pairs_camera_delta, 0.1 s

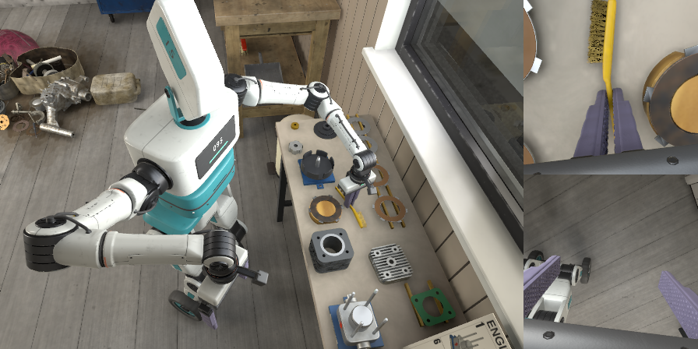R -83 301 885, -1 62 79, -48 69 -55, 128. L 339 112 1413, -1 62 79, -89 35 -29, 7. Base. Camera 1188, 1 -62 -79

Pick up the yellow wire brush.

L: position x=-1 y=-9 z=-12 rotation rx=-0.2 ry=-0.2 rz=-0.2 grip=-7 | base forward=+0 left=+0 turn_left=+0.0
